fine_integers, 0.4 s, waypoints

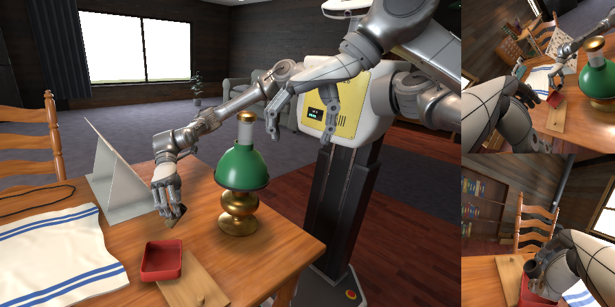R 673 -71 890, 0 50 -87, 65 66 38, 22, tips 15 31 134, 25 68 136, 6 70 135, -11 62 131. L 538 191 1175, 0 0 -100, -66 75 0, 72, tips 11 -6 134, 25 -95 136, 6 -95 135, -11 -96 132. Base. Camera 914 454 1317, -57 -72 -40, -79 61 5
67273,-7094,88983,-9856,-26972,-7203,2161,1539,3103,13366,2482,6817,13554,620,6951,13525,-1121,6218,13060,53779,19107,117459,11118,-29378,17,7249,1136,-634,13368,2458,-9494,13553,614,-9511,13529,-1106,-9557,13178,0,0,0

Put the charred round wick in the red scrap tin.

71112,-5231,87709,-5304,-31451,-5424,703,1539,5703,12466,2322,5066,12962,607,6099,13123,-1109,6050,12967,53842,19119,117421,11112,-29365,17,7245,1097,-602,13336,2453,-9478,13553,610,-9494,13526,-1102,-9573,13179,15,7,1
